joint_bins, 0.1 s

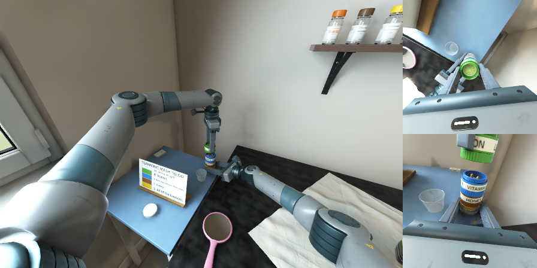R joints 67 -7 -93 42 -27 24 -87, 735 313 18, 20 92 -34, 98 -21 0, 57. L joints 100 37 -104 71 100 -86 163, 733 317 157, -1 0 -100, 76 64 0, 56. Torso joints 618. Base. Camera 136 45 617, 76 41 -51, 48 -88 0

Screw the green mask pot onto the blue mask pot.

128 128 128 128 128 128 128 92 126 128 128 128 127 129 129 92 128 128 128 128
